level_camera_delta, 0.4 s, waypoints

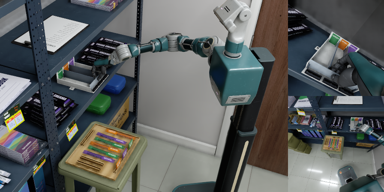R -201 1168 1668, -21 97 -8, -91 -17 37, 1, tips 15 39 125, 24 55 126, 6 55 125, -10 42 59, -22 40 54. Base. Camera 1536, 3 61 79, 100 -5 0

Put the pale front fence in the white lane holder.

R500505500500500500499t501508498i499497499m500497499r500500500l501500501 B500500500
